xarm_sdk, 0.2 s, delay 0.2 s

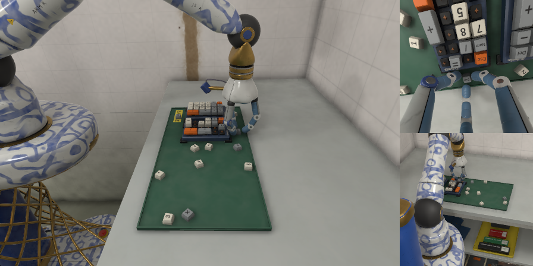R 635 68 26, 0 -1 -100, 64 77 -1, 24, tips 0 -20 147, 17 10 147, -17 10 147. Base. Camera 554 -497 372, -4 84 -54, 100 3 -3
arm.set_servo_cartesian([635.2, 68.5, 25.8, -179.3, 0.5, 140.1])
arm.set_gripper_position(142)
arm.move_thumb(0.0, -20.2, 146.8)
arm.move_index(16.8, 10.0, 146.6)
arm.move_middle(-17.3, 9.9, 146.6)
base.move(0.0, 0.0, 0.0)

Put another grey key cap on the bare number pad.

arm.set_servo_cartesian([635.1, 67.6, 22.7, -179.4, 0.5, 140.1])
arm.move_thumb(0.0, -19.9, 146.5)
arm.move_index(16.5, 9.4, 146.1)
arm.move_middle(-16.9, 10.2, 146.8)
